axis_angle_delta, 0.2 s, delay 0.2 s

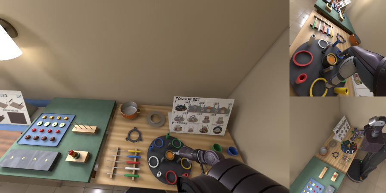R 215 -280 122, 0 0 -100, 77 64 1, 61, tips 12 -10 103, 13 89 104, 5 36 64, -8 34 55, -18 33 50. Base. Head -17 47. Camera 125 -27 825, 65 -20 -73, -29 -96 0

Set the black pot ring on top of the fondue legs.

position: 2.6 2.3 1.9; rotation: -0.42 0.91 0.02 0.6; gripper: 3.6; thumb: 0.1 1.9 -1.1; index: 0.0 -1.7 -0.8; middle: 0.0 0.0 -0.2; ring: 0.0 0.0 -0.1; little: 0.0 0.0 0.0
base: 0.0 0.0 0.0
